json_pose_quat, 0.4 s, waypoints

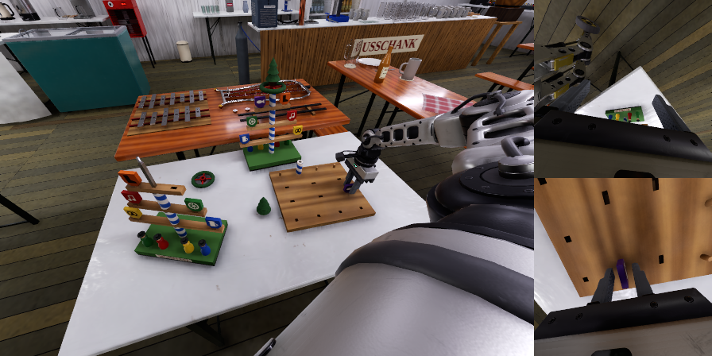R 310 -599 46, 3 8 -100, 90 -43 -1, 32. L 301 356 254, 7 -25 -97, 97 26 0, 110. Base. Head -38 45. Camera 104 -50 592, 56 -43 -71, -61 -79 0
{"right": {"position": [0.310, -0.599, 0.046], "rotation": [0.026, -0.846, -0.532, -0.036], "gripper": 0.032}, "left": {"position": [0.301, 0.356, 0.254], "rotation": [0.105, 0.603, 0.787, -0.078], "gripper": 0.110}, "base": [0.000, 0.000, 0.000], "head": [-0.658, 0.787]}

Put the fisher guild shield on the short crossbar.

{"right": {"position": [0.310, -0.599, 0.044], "rotation": [0.026, -0.846, -0.531, -0.037]}}
